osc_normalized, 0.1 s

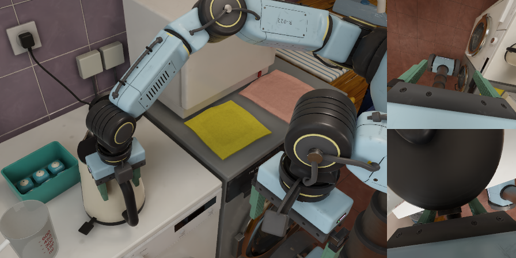R 553 -416 137, -2 -10 -99, -99 15 0, 65. L 485 -35 326, 0 0 -100, 0 -100 0, 110. Camera 792 105 812, -49 -56 -67, -76 66 1

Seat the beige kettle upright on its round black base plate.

[-0.010, -0.001, -0.003, 0.000, 0.000, 0.000, 0.54, 0.000, 0.000, 0.000, 0.000, 0.000, 0.000, -1.00]
